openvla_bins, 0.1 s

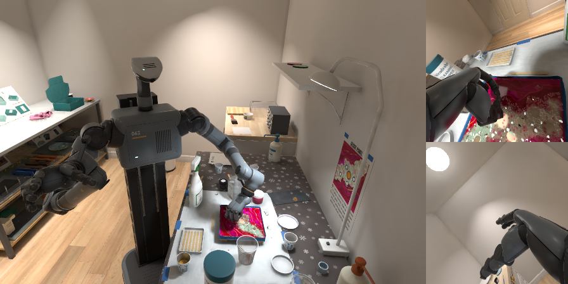R -333 101 554, 73 24 -64, -67 4 -74, 96, tips 17 -13 122, 29 106 123, 6 107 125, -18 107 121. L 102 366 1178, -1 90 43, 76 -27 59, 1, tips 17 -32 108, 25 -55 109, 6 -44 69, -13 -41 61. Base. Camera 881, 2 -91 -42

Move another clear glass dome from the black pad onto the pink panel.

128 128 128 128 128 128 255 128 128 128 128 128 128 128 128 128 128 128 128 128 130 129 128 128 128 0 128 128 128 128 128 128 128 128 128 128 128 128 128 128 128
